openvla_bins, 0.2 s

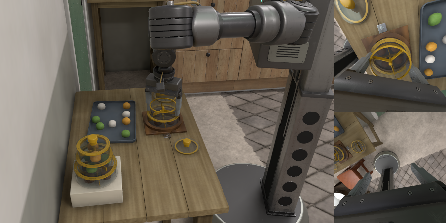R 107 -447 1329, -2 84 55, 9 -54 83, 110. L -14 -8 1159, -2 84 55, -94 -20 27, 93. Base. Camera 687, 2 -84 -55

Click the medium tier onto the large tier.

128 128 128 128 128 128 255 128 128 128 128 128 128 238 128 128 128
